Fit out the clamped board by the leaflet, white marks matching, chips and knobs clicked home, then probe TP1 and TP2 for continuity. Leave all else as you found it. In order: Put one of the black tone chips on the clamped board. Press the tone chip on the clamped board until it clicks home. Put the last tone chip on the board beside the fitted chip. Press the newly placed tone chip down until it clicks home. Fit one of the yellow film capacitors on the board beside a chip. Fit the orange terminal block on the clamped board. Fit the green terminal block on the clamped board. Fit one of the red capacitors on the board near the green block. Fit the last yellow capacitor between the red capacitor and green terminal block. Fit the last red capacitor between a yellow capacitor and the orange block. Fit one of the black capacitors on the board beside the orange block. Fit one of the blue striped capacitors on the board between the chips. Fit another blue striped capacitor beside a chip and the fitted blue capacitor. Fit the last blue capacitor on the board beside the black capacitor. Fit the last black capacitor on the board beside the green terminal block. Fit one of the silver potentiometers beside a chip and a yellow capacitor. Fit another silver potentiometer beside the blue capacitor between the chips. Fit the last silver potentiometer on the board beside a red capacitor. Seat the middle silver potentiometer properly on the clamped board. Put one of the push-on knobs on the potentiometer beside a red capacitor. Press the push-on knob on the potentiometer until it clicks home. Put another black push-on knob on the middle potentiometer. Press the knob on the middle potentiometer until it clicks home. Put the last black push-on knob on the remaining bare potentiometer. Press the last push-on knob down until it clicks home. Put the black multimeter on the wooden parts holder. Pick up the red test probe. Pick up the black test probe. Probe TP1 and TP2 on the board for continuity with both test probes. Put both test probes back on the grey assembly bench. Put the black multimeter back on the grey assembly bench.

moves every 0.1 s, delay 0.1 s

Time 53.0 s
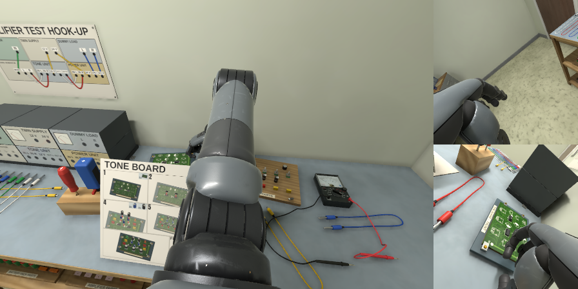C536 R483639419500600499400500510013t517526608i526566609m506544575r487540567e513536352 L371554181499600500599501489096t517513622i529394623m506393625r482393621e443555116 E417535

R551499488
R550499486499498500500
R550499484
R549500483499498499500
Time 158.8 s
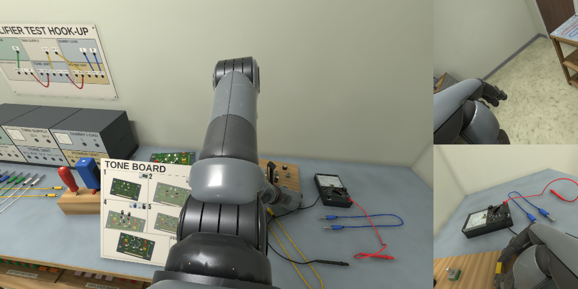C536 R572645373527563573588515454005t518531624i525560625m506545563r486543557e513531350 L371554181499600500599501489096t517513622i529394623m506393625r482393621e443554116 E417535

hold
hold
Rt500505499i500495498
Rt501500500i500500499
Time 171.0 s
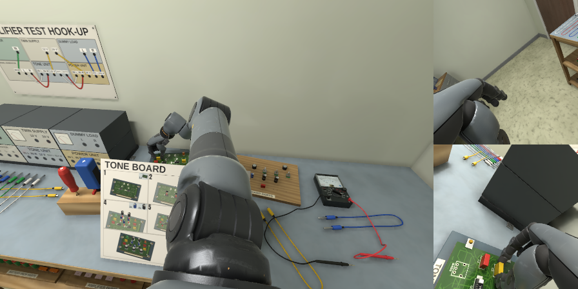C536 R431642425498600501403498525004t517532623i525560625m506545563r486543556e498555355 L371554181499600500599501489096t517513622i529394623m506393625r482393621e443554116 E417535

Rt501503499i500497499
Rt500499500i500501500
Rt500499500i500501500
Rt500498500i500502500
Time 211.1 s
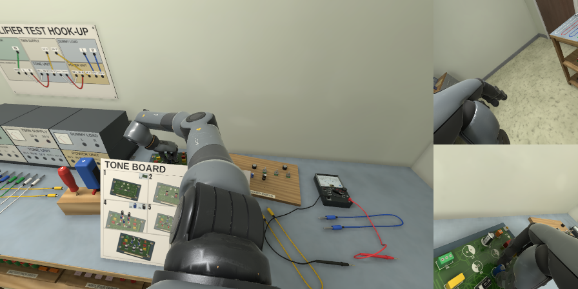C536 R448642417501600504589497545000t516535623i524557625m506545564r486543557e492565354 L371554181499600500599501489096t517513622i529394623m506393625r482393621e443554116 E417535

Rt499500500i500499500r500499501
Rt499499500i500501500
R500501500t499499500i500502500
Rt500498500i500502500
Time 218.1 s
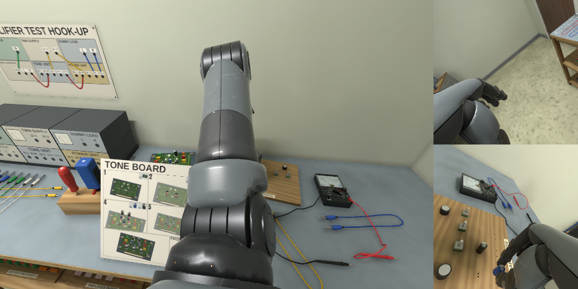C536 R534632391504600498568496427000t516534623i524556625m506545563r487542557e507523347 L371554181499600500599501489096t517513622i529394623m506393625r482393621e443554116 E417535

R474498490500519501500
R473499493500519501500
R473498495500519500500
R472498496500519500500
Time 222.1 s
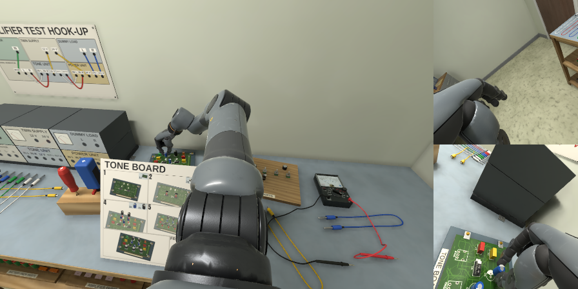C536 R440637426498600499407499536000t516534623i524556625m506545563r487542556e509552355 L371554181499600500599501489096t517513622i529394623m506393625r482393621e443554116 E417535

hold
hold
R500500500
R500501500
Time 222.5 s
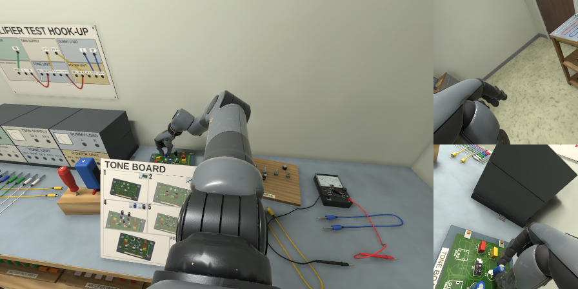C536 R440638426498600499407498536000t516534623i524556625m506545563r487542556e509552355 L371554181499600500599501489096t517513622i529394623m506393625r482393621e443554116 E417535

R500503500
R500505500499500499500
R500505500
R500503500
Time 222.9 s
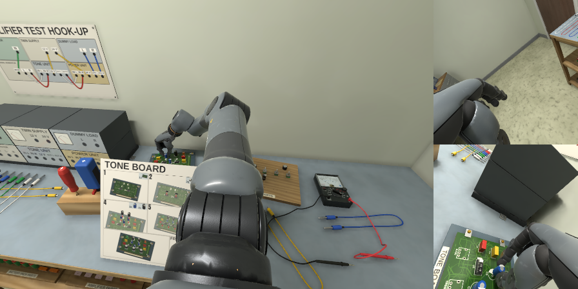C536 R440639426499600499407499536000t516534623i524556625m506545563r487542556e509553355 L371554181499600500599501489096t517513622i529394623m506393625r482393621e443554116 E417535

R500503500
R500503500
R500504499
R500504500
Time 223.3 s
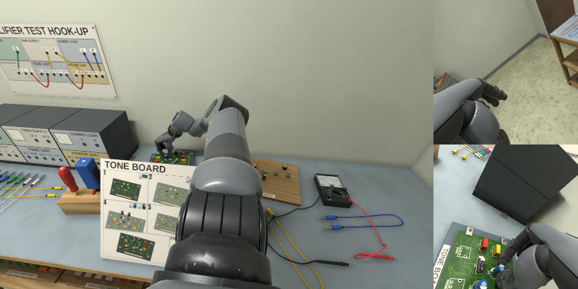C536 R440641426499600498407500536000t516534623i524556625m506545563r487542556e508555355 L371554181499600500599501489096t517513622i529394623m506393625r482393621e443554116 E417535

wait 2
Rt502507498i499492497
Rt501502499i500497499
Rt500499500i500501500
Rt500499500i500501500
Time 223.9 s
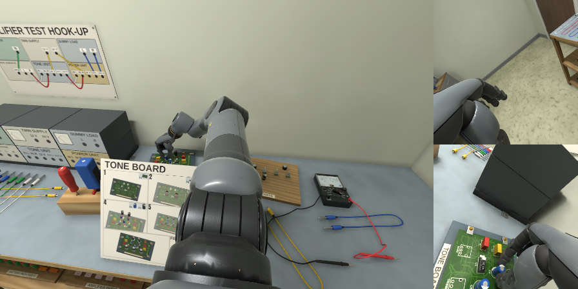C536 R440641426499600499407500536001t516533623i524556625m506545563r487542556e508555355 L371554181499600500599501489096t517513622i529394623m506393625r482393621e443554116 E417535

Rt500498500i500502500
Rt500498500i500502500
Rt500496500i500504500
Rt500498500i500505500m500500502r500499502
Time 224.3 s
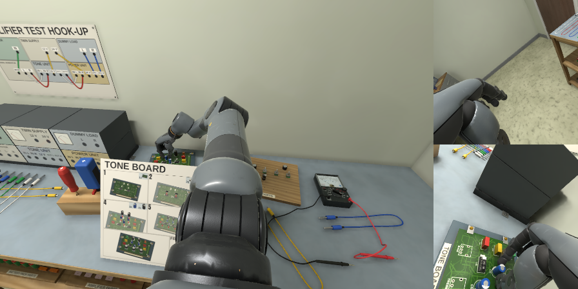C536 R440642426499600499407500536004t516531623i525559625m506545563r487542556e508556355 L371554181499600500599501489096t517513622i529394623m506393625r482393621e443554116 E417535

Rt501500500m500499506r500499505
Rt501501500i500502500m500500506r500498506
Rt501500500m500500506r500499506
Rm500500506r500499505
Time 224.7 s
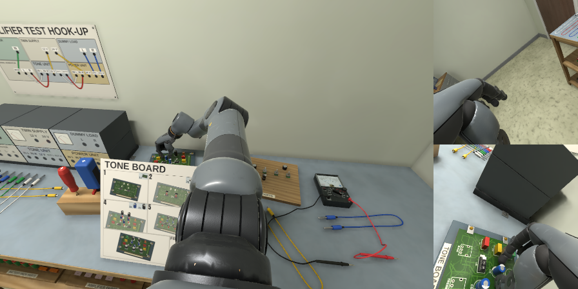C536 R440642426499600499407500536007t516530623i525563625m506544569r487540562e508556355 L371554181499600500599501489096t517513622i529394623m506393625r482393621e443554116 E417535

R500499500r500500504
R500495500m500499503
R501489499m500500502
R505482499m500500501
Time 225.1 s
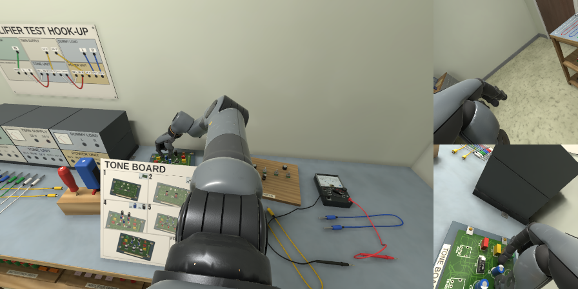C536 R440640426499600499407500536007t517530623i525563625m506544574r487540566e508555355 L371554181499600500599501489096t517513622i529394623m506393625r482393621e443554116 E417535

R512480497
R526486492500500501500
R540495487
R548500485
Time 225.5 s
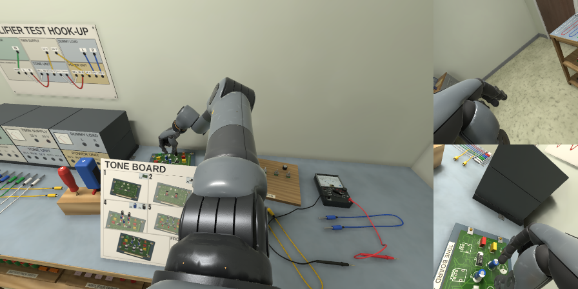C536 R448634424498600499407498536007t517530623i525563625m506544575r487540566e511543353 L371554181499600500599501489096t517513622i529394623m506393625r482393621e443554116 E417535

R550501485
R550500486500500501500e495475491
R550499486
R550500486
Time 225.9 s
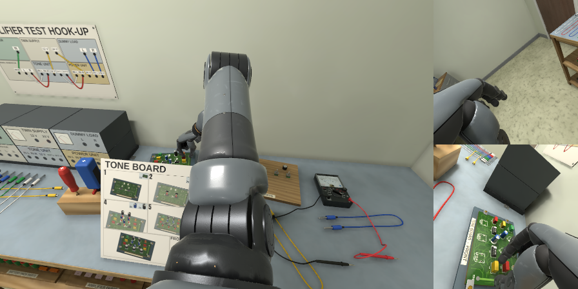C536 R469634418496600500407497536007t517530623i525563625m506544575r487540566e508528349 L371554181500600500599501489096t517513622i529394623m506393625r482393621e443554116 E417535

R550501486499501500500
R549500485499506501500
R549500485500511501500
R549500485500514501500
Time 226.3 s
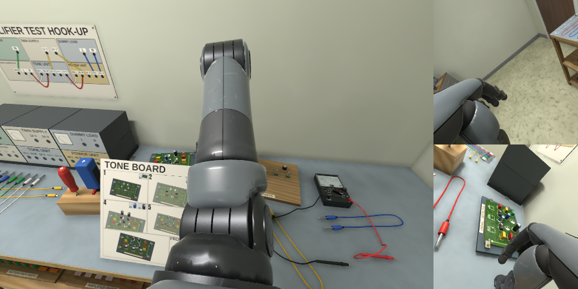C536 R490634412495600500409495542007t517530623i525563625m506544575r487540566e507522346 L371554181499600500599501489096t517513622i529394623m506393625r482393621e443554116 E417535

R549500485500514501500
R546501486500513500500
R541501488500512500500
R528505492500508500500
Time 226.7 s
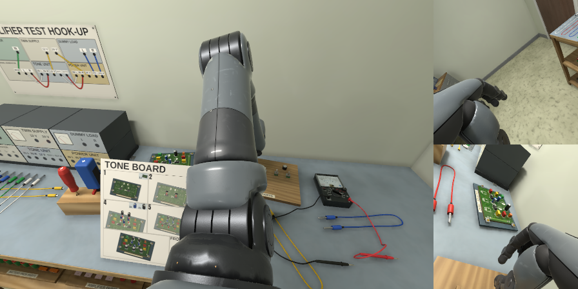C536 R511634406494600502420494559007t517530623i525563625m506544575r487540566e507520345 L371554181499600500599501489096t517513622i529394623m506393625r482393621e443554116 E417535

R516510495500504500500
R507508498500502500500
hold
hold
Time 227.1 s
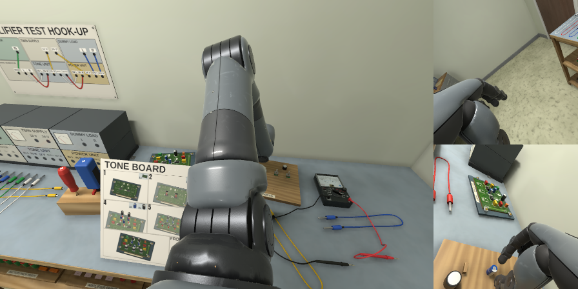C536 R517637404493600502424493564007t517530623i525563625m506544575r487540566e508522346 L371554181499600500599501489096t517513622i529394623m506393625r482393621e443554116 E417535

R499500499
R499501499t500498501i500502500
R496506500499500499500
R494512500
R495513499
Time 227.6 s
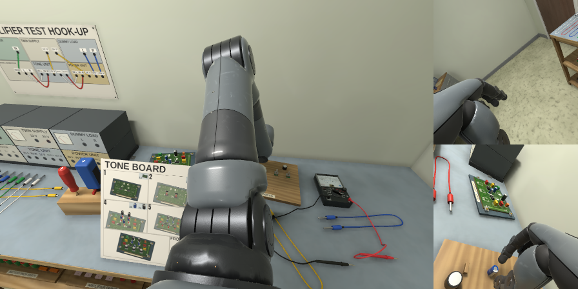C536 R517638404494600502424494564010t516528624i525564625m506544575r487540566e508522346 L371554181499600500599501489096t517513622i529394623m506393625r482393621e443554116 E417535

R498510499
R500505500
R500501500
hold
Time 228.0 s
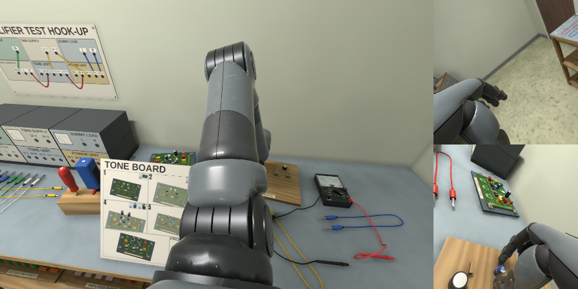C536 R516642404494600501424495564010t516528624i525565625m506544575r487540566e510525347 L371554181499600500599501489096t517513622i529394623m506393625r482393621e443554116 E417535

hold
Rt501505500i500497500
Rt500507500i499494500
Rt500507500
Rt500506500i500494500
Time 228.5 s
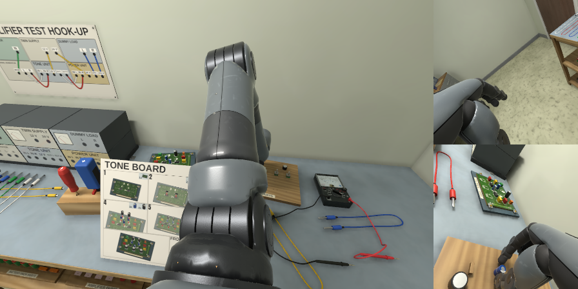C536 R515642404494600502424495564004t517532624i525561625m506544575r487540566e510525347 L371554181499600500599501489096t517513622i529394623m506393625r482393621e443554116 E417535

Rt500506500i499494500
Rt501503499i500497499
Rt501507497i499493497m500500498r500500499
Rt501511495i499490495m500500497r500500497
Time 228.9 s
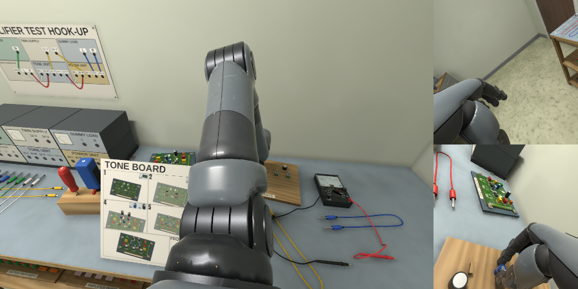C536 R515642404494600502424495564000t516535625i525559626m506544575r487540566e509524347 L371554181499600500599501489096t517513622i529394623m506393625r482393621e443554116 E417535

hold
Rt502511496i499490496m500500497r500500497
Rt503511497m500500497r500500497
Rm500500497
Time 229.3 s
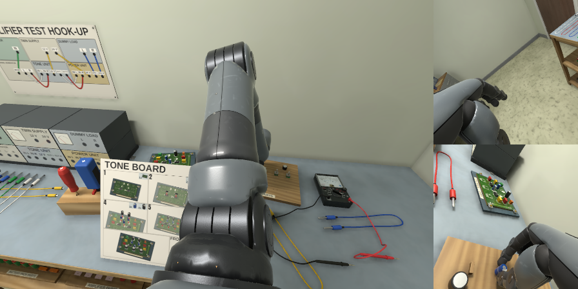C536 R515642404494600502424495564000t515536623i524558624m506544571r487540563e510525347 L371554181499600500599501489096t517513622i529394623m506393625r482393621e443554116 E417535

Rt504511497m500500497r500500497
hold
R500496500m500500497r500500497
R500490500
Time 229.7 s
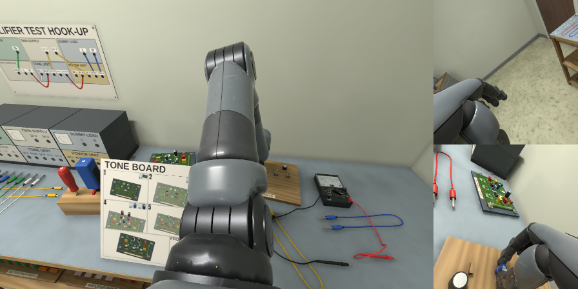C536 R515642404494600501424495564000t516536623i524558625m506544568r487540560e510525347 L371554181499600500599501489096t517513622i529394623m506393625r482393621e443554116 E417535

R500482500m500500497r500501498
R497475501
R482477506500498500500
R465482513500496500500m500501499r500501499
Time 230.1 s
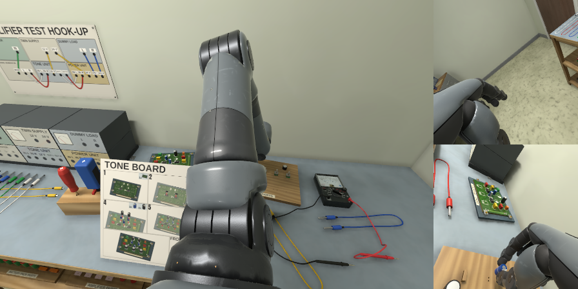C536 R514634404495600502423495564000t516536623i524558625m506544565r487541558e507520345 L371554181499600500599501489096t517513622i529394623m506393625r482393621e443554116 E417535

R454488517500495500500
R450493519500494500500
R448496519501494501500
R448497519501495501500
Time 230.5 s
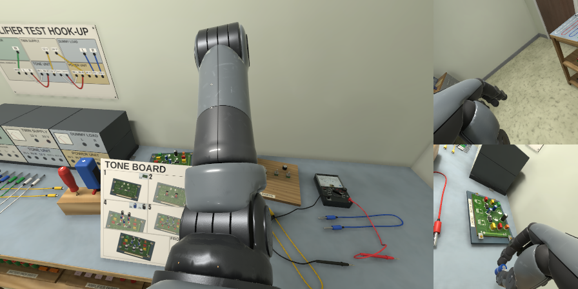C536 R494629411494600501418495557000t516536623i524558625m506545564r487542557e505516343 L371554181499600500599501489096t517513622i529394623m506393625r482393621e443554116 E417535

R449499518501495500500
R449501518501494500500
R448502519501494501500
R448504519501494501500
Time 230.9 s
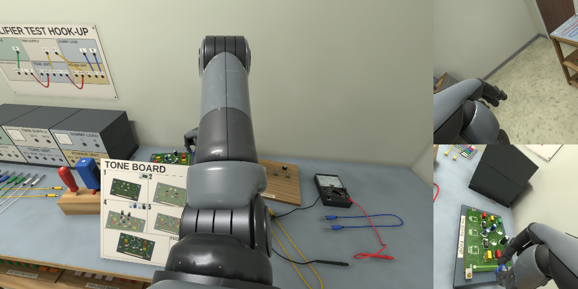C536 R471629419494600501414494550000t516536623i524558625m506545564r487542557e506520345 L371554181499600500599501489096t517513622i529394623m506393625r482393621e443554116 E417535

R452508517501495501500
R458513515501496501500
R476518509
R492521504501499501500
